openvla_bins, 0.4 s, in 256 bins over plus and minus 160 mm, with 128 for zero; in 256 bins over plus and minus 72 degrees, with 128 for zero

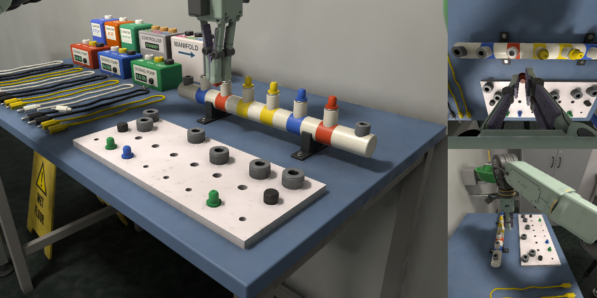R -14 -141 722, 1 91 42, 71 29 -64, 11. Base. Camera 1099, -2 -90 -43

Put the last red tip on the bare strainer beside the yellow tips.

138 113 154 128 128 128 19 128 128 128
